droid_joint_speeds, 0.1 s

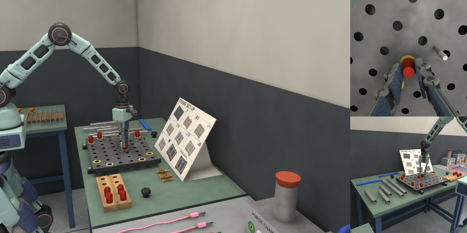R joints 10 43 6 98 -7 39 48, 544 -47 878, 0 0 -100, -74 -68 0, 23. Torso joints 390. Base. Camera 215 -1489 1454, 37 88 -29, 92 -39 -1

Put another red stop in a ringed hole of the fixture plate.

[0.00, 0.02, 0.00, -0.01, 0.00, -0.01, 0.00, 1.00, 0.000, 0.000, 0.000, 0.00]
